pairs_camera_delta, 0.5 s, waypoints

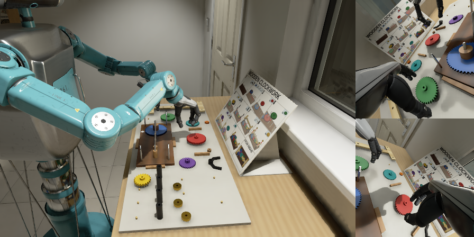R 35 18 963, 1 89 46, 86 -24 45, 33, tips 15 23 124, 24 71 126, 6 71 125. L -51 -44 1204, 1 89 45, -96 -12 25, 86, tips 15 4 124, 24 -97 125, 6 -97 125. Base. Camera 564, -1 -89 -45

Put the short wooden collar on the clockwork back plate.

R: position x=+89 y=+81 z=-30 rotation rx=+0.1 ry=+15.2 rz=+7.4 grip=+1 thumb thumb_x=+0 thumb_y=+0 thumb_z=+0 index index_x=+0 index_y=+0 index_z=+0 middle middle_x=+0 middle_y=+0 middle_z=+0 | L: thumb thumb_x=+0 thumb_y=+0 thumb_z=+0 index index_x=+0 index_y=+0 index_z=+0 middle middle_x=+0 middle_y=+0 middle_z=+0 | base forward=+0 left=+0 turn_left=+0.0
